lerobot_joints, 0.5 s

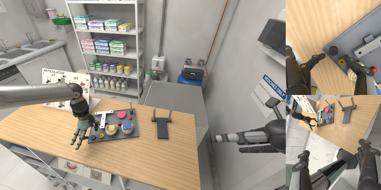R joints 54 75 -18 139 -77 29 -129, 393 -185 364, 20 64 -74, 42 -74 -52, 126, tips 0 -75 145, 23 74 147, 0 74 147, -23 74 147. L joints 101 63 -124 98 -66 2 -76, 481 424 58, -1 0 -100, 94 -34 -1, 46, tips 0 35 145, 23 -103 129, 0 -29 147, -23 -103 129. Torso joints 856. Base. Camera 138 21 695, 76 19 -62, 24 -97 0
{"right_j1.pos": 54.3, "right_j2.pos": 75.1, "right_j3.pos": -18.1, "right_j4.pos": 139.2, "right_j5.pos": -76.8, "right_j6.pos": 28.5, "right_j7.pos": -128.9, "right_grip.pos": 100, "right_thumb_x.pos": 0.0, "right_thumb_y.pos": -75.3, "right_thumb_z.pos": 145.1, "right_index_x.pos": 23.0, "right_index_y.pos": 73.7, "right_index_z.pos": 146.7, "right_middle_x.pos": 0.0, "right_middle_y.pos": 73.7, "right_middle_z.pos": 146.7, "right_ring_x.pos": -23.0, "right_ring_y.pos": 73.7, "right_ring_z.pos": 146.7, "left_j1.pos": 100.6, "left_j2.pos": 63.3, "left_j3.pos": -123.7, "left_j4.pos": 98.1, "left_j5.pos": -66.0, "left_j6.pos": 1.6, "left_j7.pos": -76.0, "left_grip.pos": 37, "left_thumb_x.pos": 0.0, "left_thumb_y.pos": 35.4, "left_thumb_z.pos": 145.2, "left_index_x.pos": 23.0, "left_index_y.pos": -102.7, "left_index_z.pos": 129.1, "left_middle_x.pos": 0.0, "left_middle_y.pos": -28.7, "left_middle_z.pos": 147.0, "left_ring_x.pos": -23.0, "left_ring_y.pos": -102.7, "left_ring_z.pos": 129.1, "t1.pos": 856.1, "forward.pos": 0.0, "left.pos": 0.0, "turn_left.pos": 0.0}

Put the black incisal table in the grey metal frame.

{"right_j1.pos": 54.2, "right_j2.pos": 75.1, "right_j3.pos": -18.1, "right_j4.pos": 139.2, "right_j5.pos": -76.8, "right_j6.pos": 28.5, "right_j7.pos": -129.0, "right_grip.pos": 100, "right_thumb_x.pos": 0.0, "right_thumb_y.pos": -75.3, "right_thumb_z.pos": 145.1, "right_index_x.pos": 23.0, "right_index_y.pos": 73.6, "right_index_z.pos": 146.8, "right_middle_x.pos": 0.0, "right_middle_y.pos": 73.6, "right_middle_z.pos": 146.8, "right_ring_x.pos": -23.0, "right_ring_y.pos": 73.6, "right_ring_z.pos": 146.8, "left_j1.pos": 100.1, "left_j2.pos": 63.1, "left_j3.pos": -123.8, "left_j4.pos": 97.9, "left_j5.pos": -65.5, "left_j6.pos": 1.4, "left_j7.pos": -76.0, "left_grip.pos": 30, "left_thumb_x.pos": 0.0, "left_thumb_y.pos": 28.9, "left_thumb_z.pos": 144.3, "left_index_x.pos": 23.0, "left_index_y.pos": -101.7, "left_index_z.pos": 129.1, "left_middle_x.pos": 0.0, "left_middle_y.pos": -27.6, "left_middle_z.pos": 146.6, "left_ring_x.pos": -23.0, "left_ring_y.pos": -101.8, "left_ring_z.pos": 129.1, "t1.pos": 856.1, "forward.pos": 0.1, "left.pos": 0.0, "turn_left.pos": 0.0}
